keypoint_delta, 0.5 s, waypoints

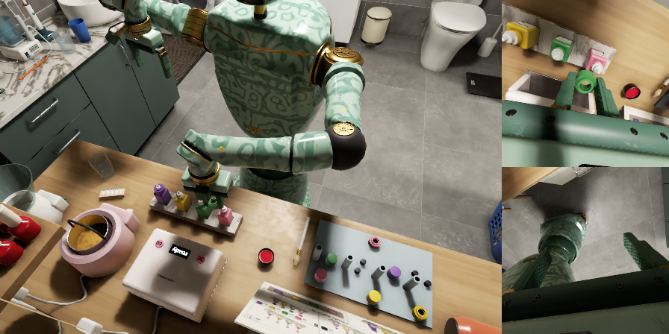R -326 521 809, 0 100 0, -84 0 54, 110. L -126 668 404, 1 100 -1, 97 -1 -23, 29. Base. Camera 805, -3 79 61, 100 4 0

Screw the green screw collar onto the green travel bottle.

R500500500501500500501500500 L457500522470500514526500488 B500500500
